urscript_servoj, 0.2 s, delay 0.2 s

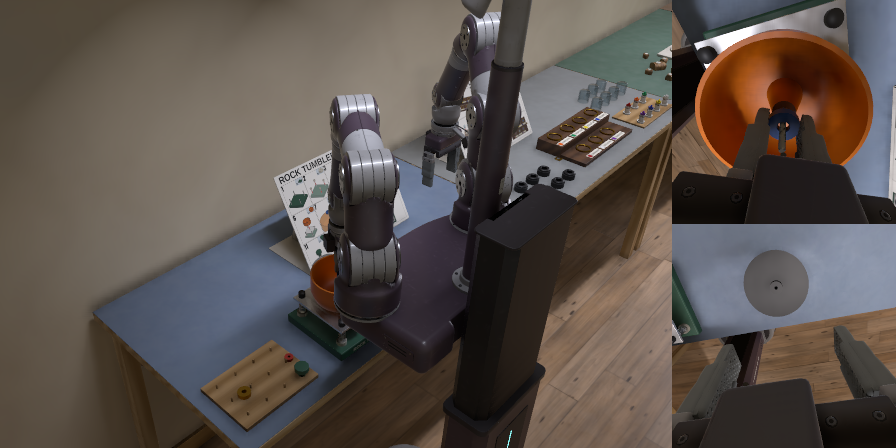R joints 35 1 22 125 0 33 -35, 283 -344 306, -1 0 -100, 0 -100 0, 94. L joints -38 9 56 97 0 19 100, 298 6 170, -1 1 -100, 89 -45 -1, 29. Torso joints 824. Base. Camera -595 952 1219, 57 -59 -57, -72 -70 0
servoj([0.6065, 0.0169, 0.3774, 2.1741, -0.0029, 0.5809, -0.6046]) # right
rq_move(0) # right
servoj([-0.6547, 0.1530, 0.9820, 1.6868, 0.0010, 0.3287, 1.7532]) # left
rq_move(176) # left
set_torso([0.824])
set_base([0.000, 0.000, 0.0000])

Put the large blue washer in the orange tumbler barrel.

servoj([0.6069, 0.0196, 0.3770, 2.1714, -0.0027, 0.5824, -0.6051]) # right
servoj([-0.6559, 0.1792, 0.9926, 1.6698, 0.0016, 0.3064, 1.7536]) # left
rq_move(192) # left
set_base([0.000, 0.000, -0.0001])
